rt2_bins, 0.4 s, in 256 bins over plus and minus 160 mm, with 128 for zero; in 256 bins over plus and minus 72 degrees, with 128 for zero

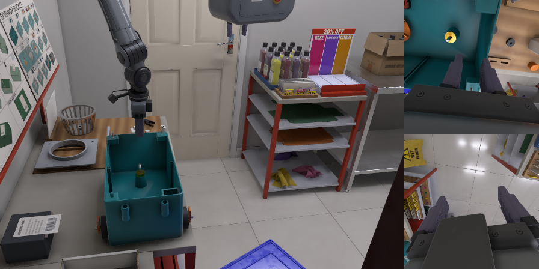R 502 -329 343, 0 0 -100, 0 -100 0, 94. L -92 516 198, 1 1 -100, 92 -38 0, 34. Base. Camera -1148 916 795, 74 -47 -48, -51 -86 4

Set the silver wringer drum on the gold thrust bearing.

0 128 128 128 128 128 128 0 169 125 128 128 128 149 163 128 128 128
